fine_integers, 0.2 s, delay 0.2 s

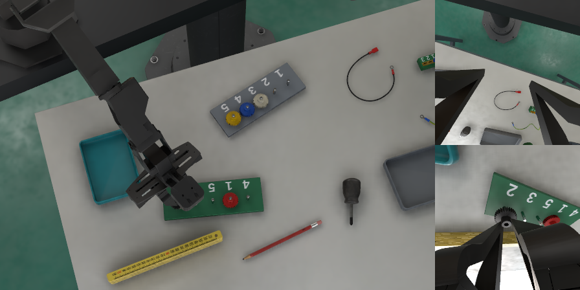R 568 -338 56, 35 9 -93, -27 96 -1, 13. L 313 112 173, -5 1 -100, 5 100 1, 66. Camera 951 -413 1416, -31 13 -94, 42 91 -1
56766,-33760,5644,-3788,27492,549,1284,31341,11191,17323,-762,-30888,-144,6600

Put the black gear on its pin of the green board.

56834,-33834,4994,-3824,27531,496,266,31340,11184,17310,-762,-30881,-153,6600
